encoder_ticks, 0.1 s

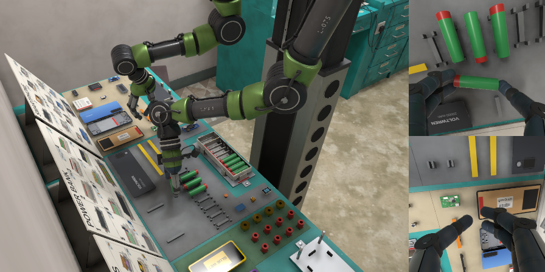R joints 18 -12 96 -11 -113 -20, 322 -314 891, 14 -1 -99, 99 1 14, 11, tips 0 -15 145, 12 14 146, -12 14 147. L joints -47 7 65 -35 -92 -57, 374 -3 840, 0 0 -100, 33 94 0, 60, tips 0 38 145, 12 -39 147, -12 -38 147. Torso joints 833. Base. Camera 695 623 1670, -42 -61 -67, -83 56 2
2252,1908,3136,1923,760,1820,11,0,-15,145,12,14,146,-12,14,147,1510,2125,2787,1650,997,1399,60,0,38,145,12,-39,147,-12,-38,147,833,0,0,2048

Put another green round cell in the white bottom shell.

2252,1908,3137,1923,760,1820,11,0,-15,145,12,14,146,-12,13,146,1487,2099,2875,1728,840,1535,45,0,34,145,12,-34,147,-12,-35,146,833,0,0,2048
